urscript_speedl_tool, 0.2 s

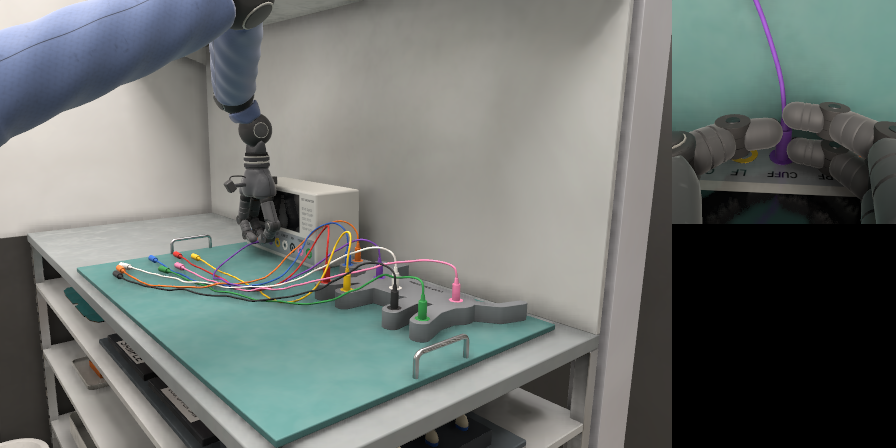R -179 294 1273, 2 100 1, -60 0 80, 1, tips 0 -13 160, 15 8 161, -15 14 161. Base. Camera 1230, 0 19 98, 100 0 0

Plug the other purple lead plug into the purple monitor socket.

speedl(in_tool([0.009, -0.001, 0.007, 0.00, 0.00, 0.00]), a=5)
rq_move(255)
set_thumb([0.000, 0.000, 0.000])
set_index([0.000, 0.000, 0.000])
set_middle([0.000, 0.000, 0.000])
set_base([0.000, 0.000, 0.00])
